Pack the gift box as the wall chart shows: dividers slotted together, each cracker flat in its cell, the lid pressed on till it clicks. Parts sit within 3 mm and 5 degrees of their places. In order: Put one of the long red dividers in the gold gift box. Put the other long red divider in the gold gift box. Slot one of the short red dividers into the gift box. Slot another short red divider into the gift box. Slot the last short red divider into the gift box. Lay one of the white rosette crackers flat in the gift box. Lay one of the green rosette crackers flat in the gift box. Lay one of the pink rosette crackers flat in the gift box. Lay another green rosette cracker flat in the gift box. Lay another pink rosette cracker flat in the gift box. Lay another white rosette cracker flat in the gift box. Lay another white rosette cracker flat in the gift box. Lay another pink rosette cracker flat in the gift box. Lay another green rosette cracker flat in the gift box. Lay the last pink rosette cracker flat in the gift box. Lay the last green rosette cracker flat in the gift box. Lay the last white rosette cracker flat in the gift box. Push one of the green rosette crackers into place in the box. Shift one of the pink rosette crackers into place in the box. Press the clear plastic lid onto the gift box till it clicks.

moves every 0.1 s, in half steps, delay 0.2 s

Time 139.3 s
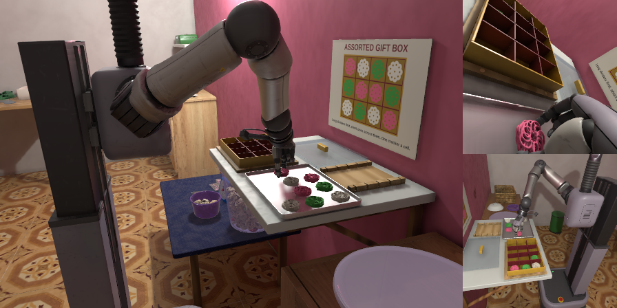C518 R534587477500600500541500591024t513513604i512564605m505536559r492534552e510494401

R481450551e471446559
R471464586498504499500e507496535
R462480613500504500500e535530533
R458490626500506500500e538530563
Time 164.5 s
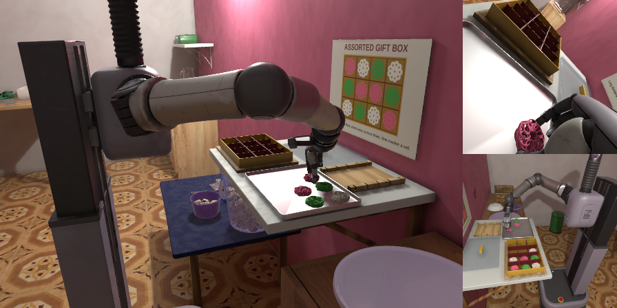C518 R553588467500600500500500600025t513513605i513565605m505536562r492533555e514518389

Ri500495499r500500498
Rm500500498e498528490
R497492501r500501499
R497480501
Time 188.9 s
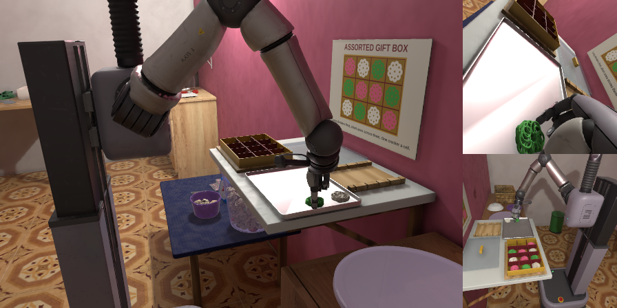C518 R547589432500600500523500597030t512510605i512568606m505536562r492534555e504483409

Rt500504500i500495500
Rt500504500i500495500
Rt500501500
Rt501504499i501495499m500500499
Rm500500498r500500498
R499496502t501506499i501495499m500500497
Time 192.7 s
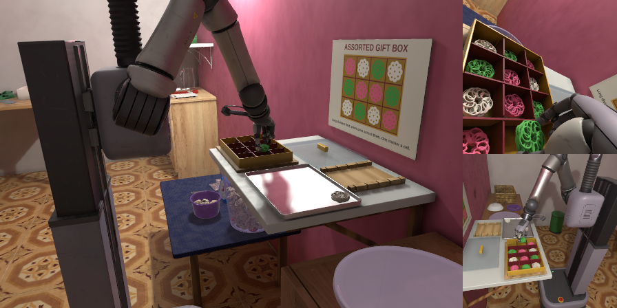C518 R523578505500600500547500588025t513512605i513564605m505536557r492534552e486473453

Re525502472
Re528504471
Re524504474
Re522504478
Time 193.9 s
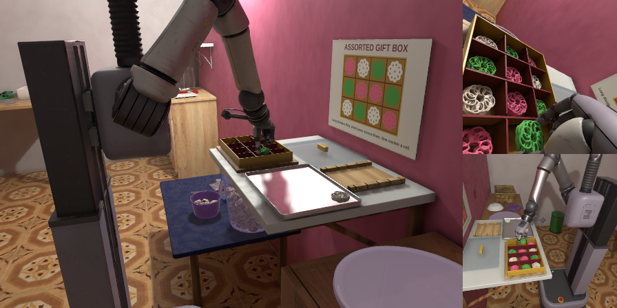C518 R523582505501600500548500588025t513512605i513564605m505536557r492534552e494476447

Rt500501500i500499500
Rt500499500i500501500r500500501
Rt500498500i500502500r500500501
Ri500501500
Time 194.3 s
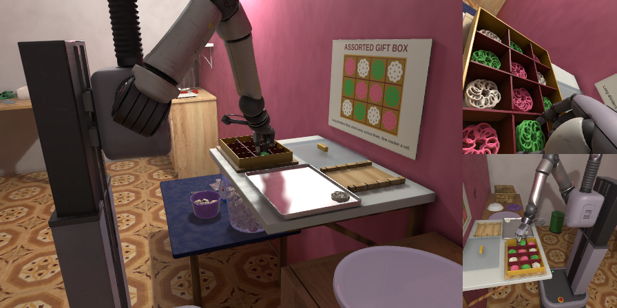C518 R523584505500600500548500588025t513512605i513564605m505536557r492534551e496477448

hold
R498498499
R498492499t500498500
R498484499t500496500i500501500
R497474501
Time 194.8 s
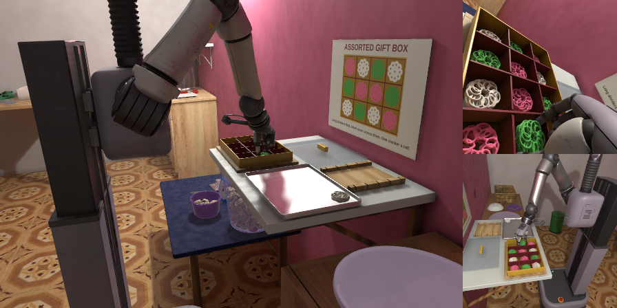C518 R523584505500600500548500588027t513512605i513566605m505536557r492534552e496477449

R499468497t500496500
R506462487
R518462469t500500499i500501500m500500502r500500501
R534470445t500502500m500500503r500500502
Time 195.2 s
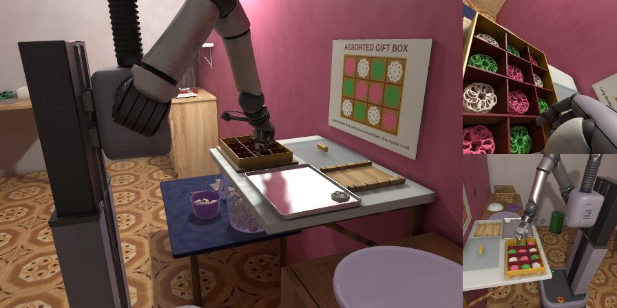C518 R523580504500600500548500588031t513508605i513566605m505536557r492534552e494474445

R547482423t500503500i500501500m500500504r500499503
R558492406i500501500
R562498397
R563500391m500500501
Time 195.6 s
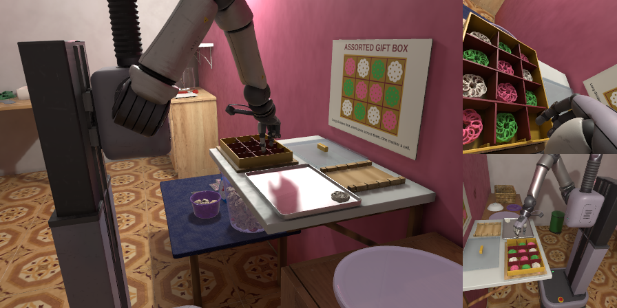C518 R529575495501600500548499588029t513510605i513567605m505536561r492534554e497474431

R564500389
R566500390
R566500390
R565500391
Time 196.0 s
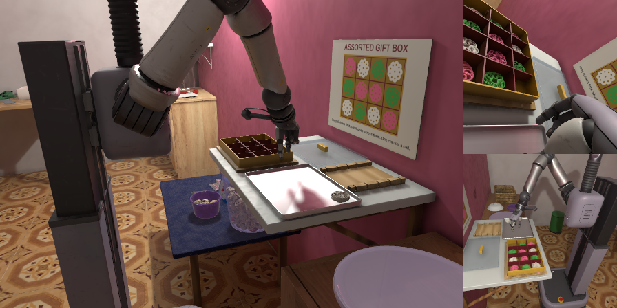C518 R540575476500600501548499588029t513510605i513568605m505536562r492533555e501479410

R565500391
R563502395
R560506400
R552512412
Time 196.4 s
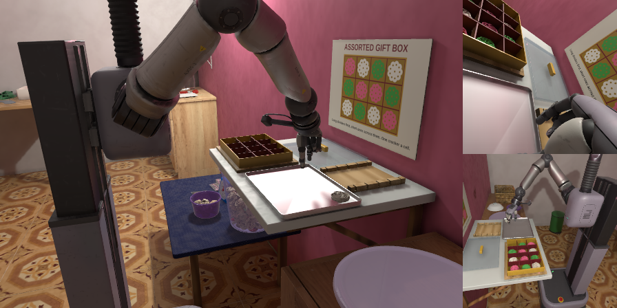C518 R551576458500600501548499588029t513510605i513568605m505536562r492533555e501488391

R543518426
R533520443
R526518457
R516512477
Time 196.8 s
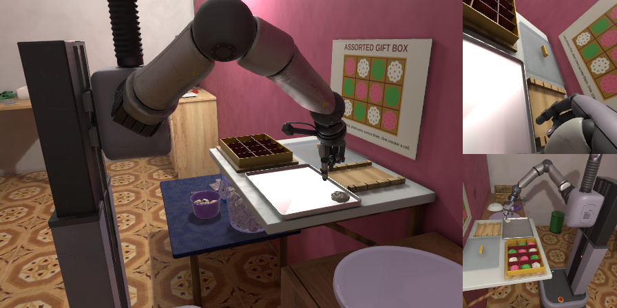C518 R559577444500600501548499588029t513510605i513568605m505536562r492533555e500496383

R507504490
hold
hold
hold
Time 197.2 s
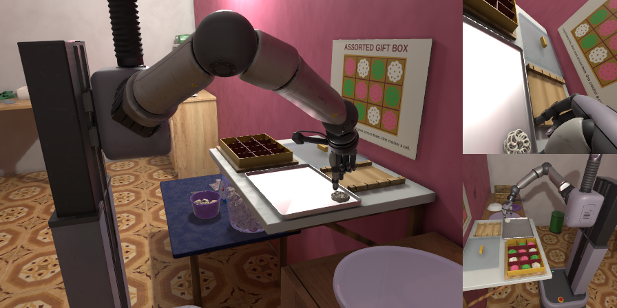C518 R563580438500600500548499588029t513510605i513568605m505536562r492533555e500500381

hold
hold
R498498504
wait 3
R504516497500490500500
R505534494499480502500
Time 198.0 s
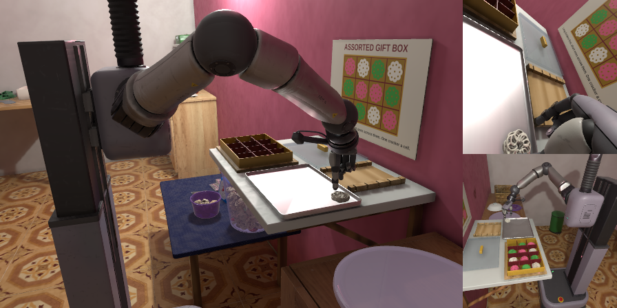C518 R562580439500600500548500588029t513510605i513568605m505536562r492533555e500499381

R506544492
R504540496
R500528500500496500500
R499518502
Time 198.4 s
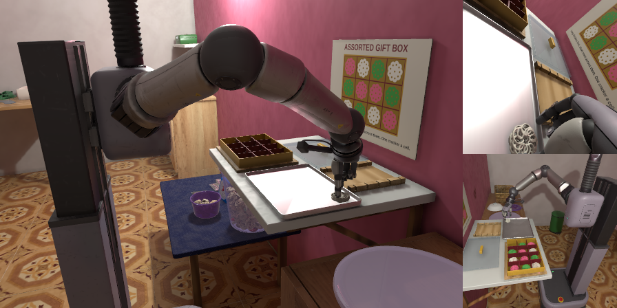C518 R563586437499600500540500592029t513510605i513568605m505536562r492533555e503505380

hold
hold
hold
Rt500504500i500496500
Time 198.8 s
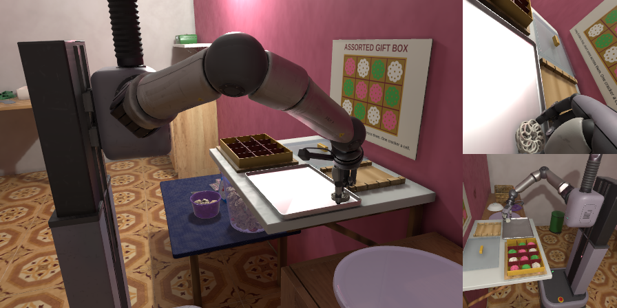C518 R564588438499600500539500592027t513512605i513566605m505536562r492533555e504507380

Rt500505500i500495500
Ri500495500
Rt500501500i500499500
Rt500504499i500496499m500500499r500501499
Rm500500498r500500498
R497496501t500505499m500500497
R497484501i501496500m500500497r500500498
R497468501
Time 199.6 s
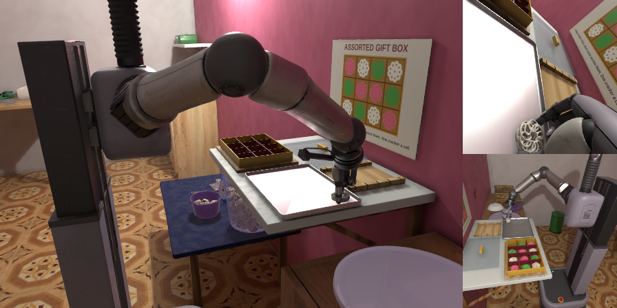C518 R564588437499600500539500592025t513513604i512565605m505536560r492534554e504507380

R498448504m500500498r500501498
R496434509500502500500
R486436538500504500500
R473446569
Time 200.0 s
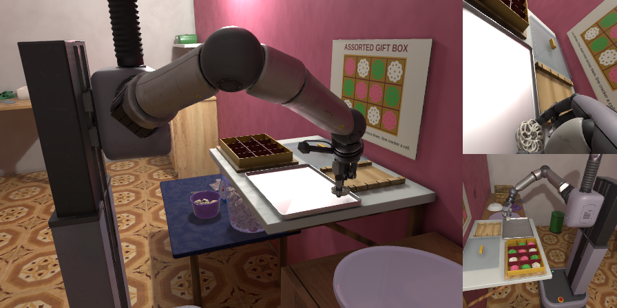C518 R563583438500600500539500592024t513514604i513565605m505536558r492534552e502505380

R461468601500504500500
R455484618500504500500
R451496625500504500500
R451498625500504500500
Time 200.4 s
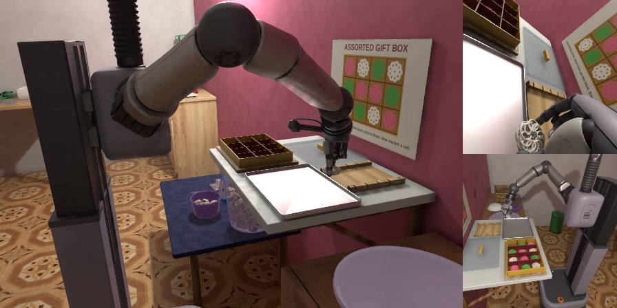C518 R558575452500600500542500591024t513514604i513565605m505536557r492535551e502494387

R450500625500504500500
R450500625500504500500
R449500626500504500500
R451498627500504500500
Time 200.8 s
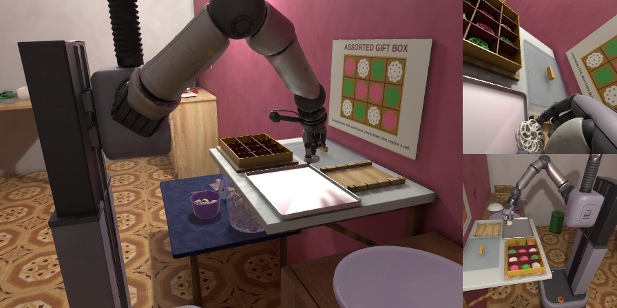C518 R551575470500600500543501590024t513514604i513565605m505536557r492535551e505487401

R451500625501504498500
R452502619501504498500
R457508606
R465512590502504501500
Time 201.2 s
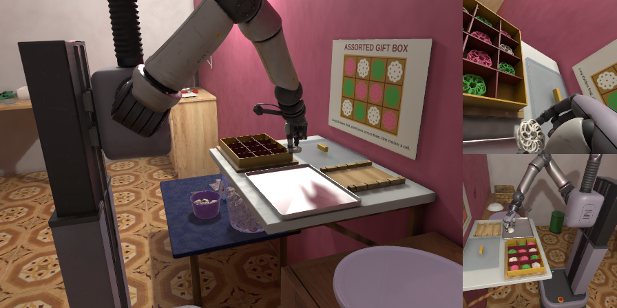C518 R543575491500600499546501589024t513514604i513565605m505536557r492535551e505480422

R473514569
R479512552
R487508531
hold
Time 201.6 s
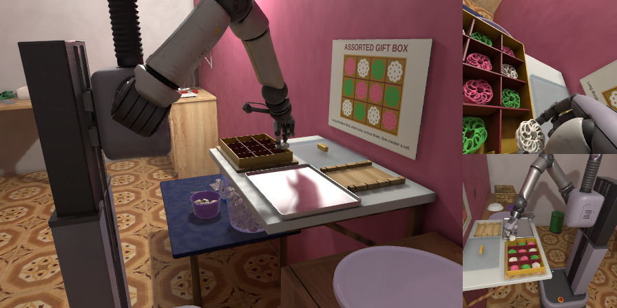C518 R537577506499600500547500588024t513514604i513565605m505536557r492535551e502479439

hold
hold
hold
hold
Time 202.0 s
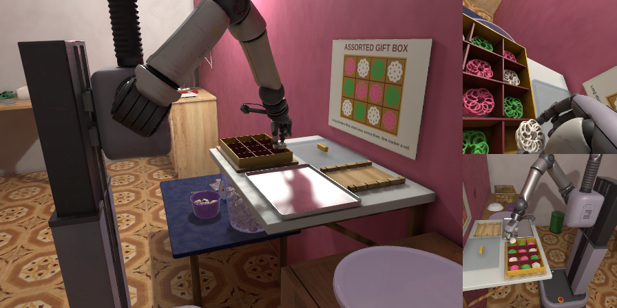C518 R536578509499600500547500588024t513514604i513565605m505536557r492535551e501480443

hold
Rt501504500
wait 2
R498508499
R498518499499500497500
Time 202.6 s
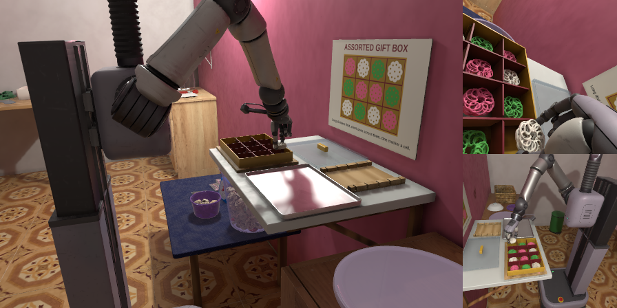C518 R536578508499600500547500588024t513513604i513565605m505536557r492535551e501480443

R498528499
R497530501
R497526501
R499520502t500503500i500497500
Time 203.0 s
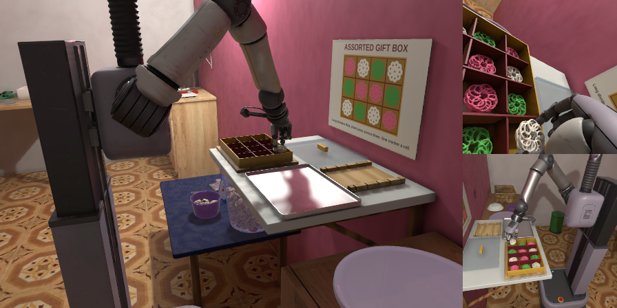C518 R536582508500600500547500588024t513513604i513565605m505536557r492535551e502481445

Rt500501500i500499500
Rt500499500i500501500
Rt500498500i500502500
R498498499
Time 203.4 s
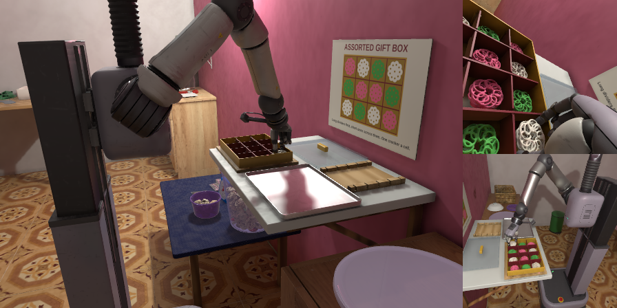C518 R536584508500600500547500588025t513513605i513565605m505536557r492535551e503483447

hold
R498496499t500498500
R498492499
R497484501t500497500i500501500
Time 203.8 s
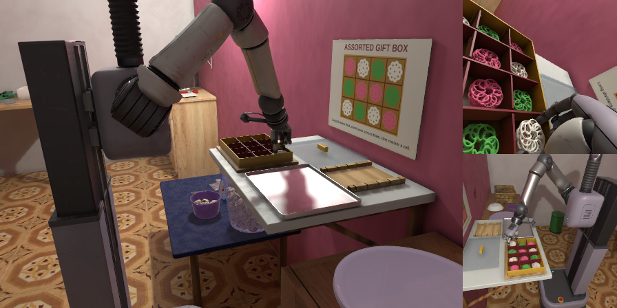C518 R536584508501600500547500588026t513513605i513567605m505536557r492535551e503483446

R497476501
R497470501t501497500
R497472501
R500478500t500499500m500500502r500500502
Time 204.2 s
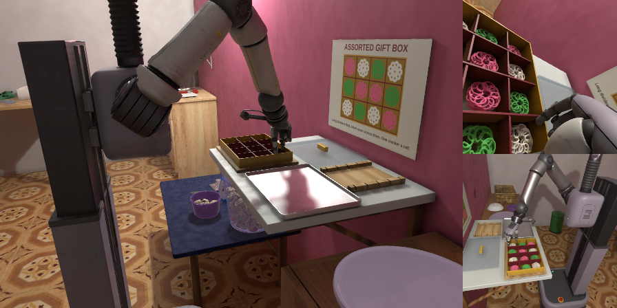C518 R536581508501600500547500588029t513510605i513568605m505536557r492535551e502481445

Rt499501500m500500503r500499503
Rm500500504
Rr500500502
Rm500500502
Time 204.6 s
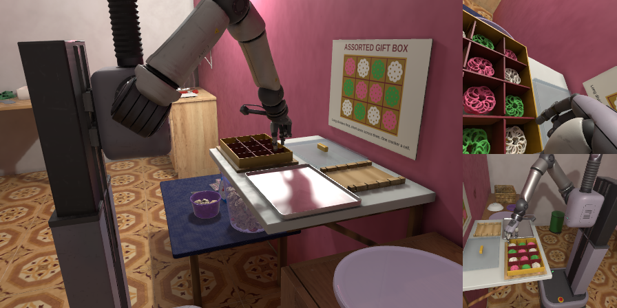C518 R536578508501600500547500588030t513510605i513568605m505536560r492534553e501480444

hold
Rr500500501
R496500513t500508500i500492500
R490500533t500503500i500497500
R484502555t500505500i500495500m500500498r500500498
R482504569499502502500t500504500i500495500m500500501r499500500
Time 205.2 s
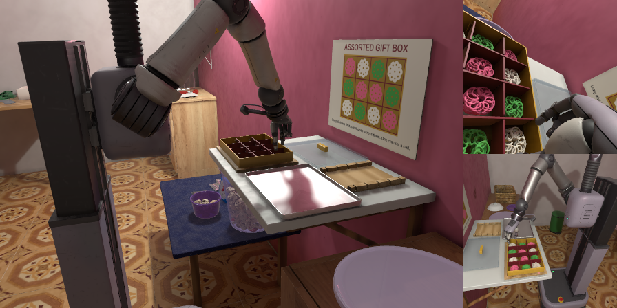C518 R536578510500600500547500588023t513514605i513563605m505536562r492534555e500480446

R482512564m500500501
R486522547t500504500i500496500r500500501
R493528523t500502500i500497500
R496530507t500504499i500495499m500500498r500500499
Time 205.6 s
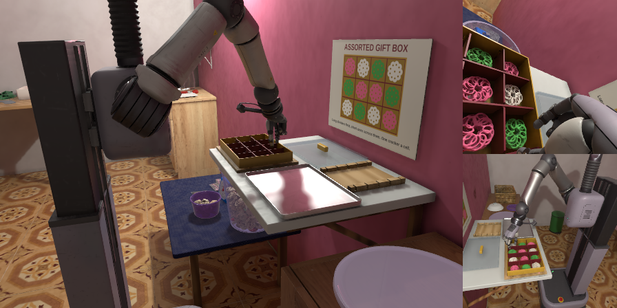C518 R533580520499600499548501588017t513518605i513559606m505536563r491534555e498482455

R499526502t500502500i500498500m500501500r500499500
R499522502i500501500r500500501
R497514501m500500501r500500501
R495508502
